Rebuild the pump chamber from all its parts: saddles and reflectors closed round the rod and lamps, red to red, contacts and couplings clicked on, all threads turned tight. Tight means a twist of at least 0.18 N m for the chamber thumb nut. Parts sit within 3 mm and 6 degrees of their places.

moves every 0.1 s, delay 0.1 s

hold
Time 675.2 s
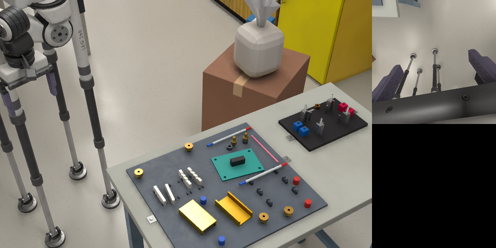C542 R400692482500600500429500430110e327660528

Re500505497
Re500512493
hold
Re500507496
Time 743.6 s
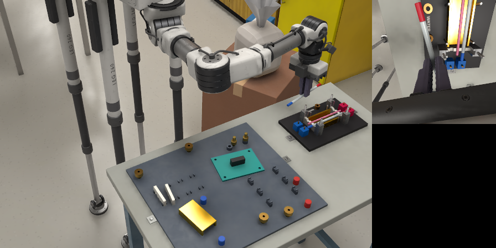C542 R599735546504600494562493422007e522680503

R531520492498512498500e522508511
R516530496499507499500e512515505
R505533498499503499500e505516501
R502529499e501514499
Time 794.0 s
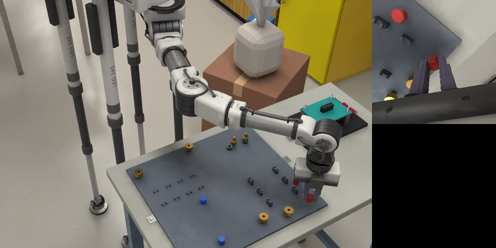C542 R584748455500600500599500484017e503693494

R526482545500490500500
R528489550500490500500
R528493552501490500500
R528493552501489500500e518495506
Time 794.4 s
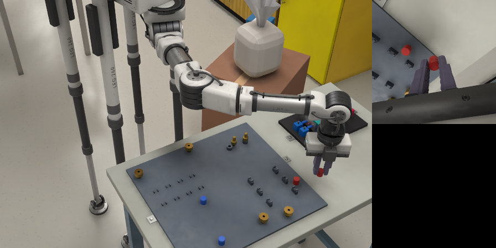C542 R595743475500600500600500498017e508690496

R528493552501489500500e521495507
R528493552500490500500e524493509
R528494552500490500500
R528494551500489500500
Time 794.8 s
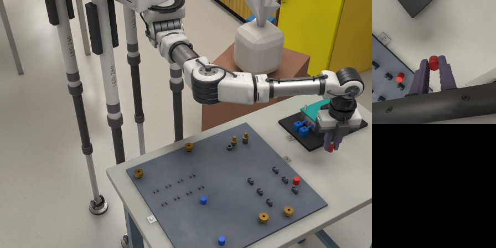C542 R606740496500600500599500513017e517688499

R529492551500489500500e528498514
R528493552500489500500e531494517
R528493552500490500500e531494519
R528494552501490500500e531497521
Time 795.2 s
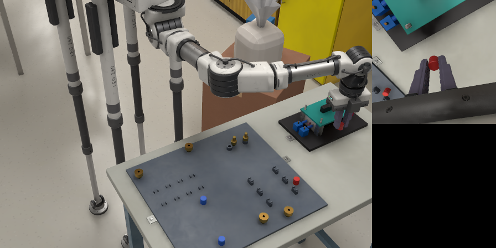C542 R618737517500600500596500528017e529687506

R529493551501490499500e533498523
R528494551500489499500e534497526
R528494551500489500500e532497529
R526497549500490500500e531498530
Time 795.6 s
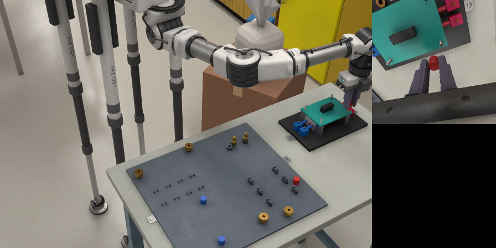C542 R630735538500600500591500542017e543685517

R520510537500492500500e523505523
R512524522500495499500e513510512
R505531508500497499500e506516503
R501528502e502516499
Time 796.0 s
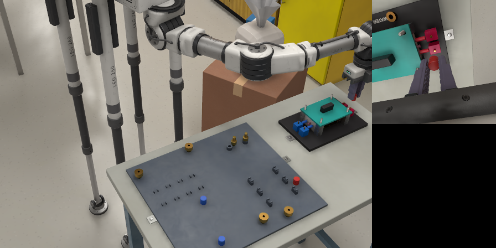C542 R635742549500600500587500550017e549689523

R500517500500500500500e500509499
R499507500
hold
hold
